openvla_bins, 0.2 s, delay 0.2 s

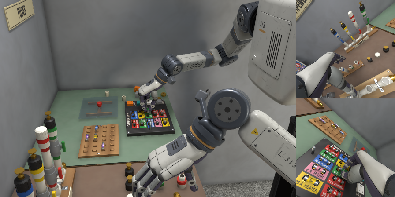R -2 45 1193, 0 89 46, -100 5 -9, 0, tips 15 36 124, 17 56 125, 6 45 63, -10 42 56, -22 42 51. L 38 189 564, 0 89 45, 99 -5 10, 96, tips 15 12 123, 21 -106 124, 4 -106 125, -13 -107 122, -28 -104 102. Base. Camera 629, 0 -89 -46

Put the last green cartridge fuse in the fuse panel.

129 130 129 128 129 129 0 127 124 130 127 132 130 128 128 128 128 128 128 128 128 128 128 128 128 128 128 128 255 128 128 128 128 128 128 128 128 128 128 128 128 128 128 128 128 128 128
